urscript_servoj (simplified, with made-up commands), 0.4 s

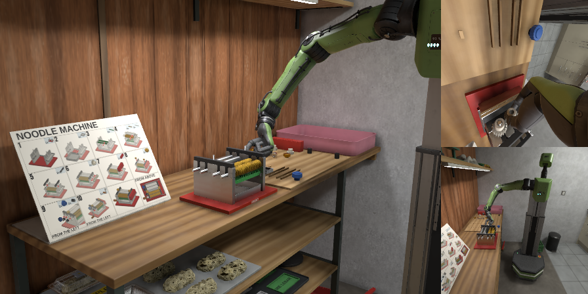R joints -53 73 73 41 -61, 304 -545 108, 93 -9 -36, -16 78 -60, 7, tips 16 31 124, 16 61 126, 7 45 63, -11 43 55. Torso joints 820. Base. Camera 1316 514 469, -63 -75 -22, -77 64 0
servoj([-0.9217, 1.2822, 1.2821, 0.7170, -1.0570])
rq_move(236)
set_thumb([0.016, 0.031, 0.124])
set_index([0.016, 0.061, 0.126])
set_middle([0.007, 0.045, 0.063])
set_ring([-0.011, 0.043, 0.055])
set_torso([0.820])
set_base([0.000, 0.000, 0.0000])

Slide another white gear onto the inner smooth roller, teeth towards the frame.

servoj([-0.9163, 1.2906, 1.3114, 0.6627, -1.0712])
rq_move(255)
set_thumb([0.018, 0.047, 0.118])
set_index([0.019, 0.044, 0.119])
set_ring([-0.010, 0.043, 0.056])
set_torso([0.819])
set_base([0.000, 0.000, 0.0001])
